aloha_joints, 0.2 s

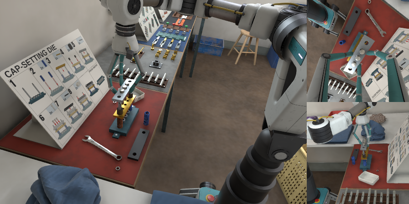R joints 94 29 -85 90 -90 95 -119, 540 -39 160, 0 0 -100, 100 0 0, 49, tips 0 -23 198, 28 22 200, -27 22 201. Torso joints 312. Base. Camera 313 575 597, 15 -79 -60, -96 -25 9
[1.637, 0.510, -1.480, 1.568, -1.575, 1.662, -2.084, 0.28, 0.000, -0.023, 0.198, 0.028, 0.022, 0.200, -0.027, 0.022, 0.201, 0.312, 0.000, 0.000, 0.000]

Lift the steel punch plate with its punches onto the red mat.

[1.647, 0.509, -1.474, 1.568, -1.566, 1.673, -2.083, 0.20, 0.000, 0.003, 0.190, 0.030, 0.008, 0.199, -0.029, 0.008, 0.200, 0.312, 0.000, 0.000, 0.000]
